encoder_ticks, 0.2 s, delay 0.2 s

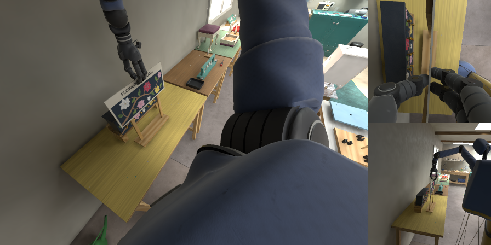R joints 134 42 -130 115 -70 25 -40, 695 -286 476, 1 0 -100, -96 -28 -1, 0, tips 0 -11 176, 15 9 178, -15 9 178. Torso joints 903. Base. Camera 111 -59 860, 43 -42 -80, -70 -71 0
3574,2529,570,3356,1254,2328,1592,0,0,-11,176,15,9,178,-15,9,178,903,0,0,2048

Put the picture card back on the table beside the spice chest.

3564,2535,571,3360,1263,2315,1595,0,0,7,168,15,-5,172,-15,-4,172,904,0,0,2048
